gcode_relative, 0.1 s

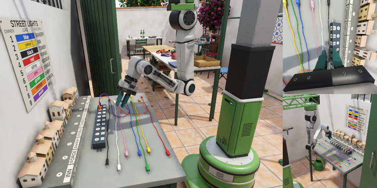R 683 100 169, 46 13 -88, 86 19 48, 21. Base. Camera 681 929 562, -12 -92 -38, -99 14 -3

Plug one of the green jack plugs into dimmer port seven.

G91 G1 X-11.2 Y23.4 Z-4.8 A5.2 B1.5 C0.3 S20.8
